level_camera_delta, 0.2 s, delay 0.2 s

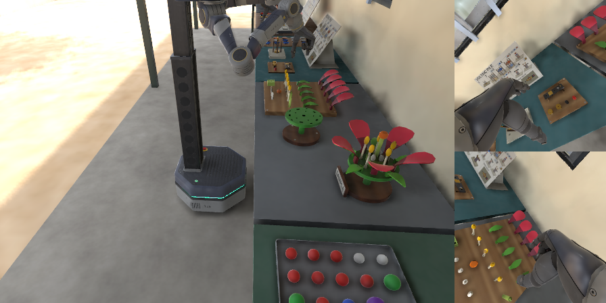R 342 421 1371, -2 100 2, 91 1 42, 45, tips 15 4 125, 15 85 125, 6 43 74, -10 40 66, -21 39 60. L 267 407 1947, -1 100 0, -100 -1 8, 96, tips 15 12 123, 21 -106 124, 4 -106 125, -13 -107 122, -28 -104 102. Base. Camera 1519, -1 58 81, 100 2 0

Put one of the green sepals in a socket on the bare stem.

R528585603503434501477t500516499i500484500m500500501r500500500l500500500 L500500500500500500500 B500500500
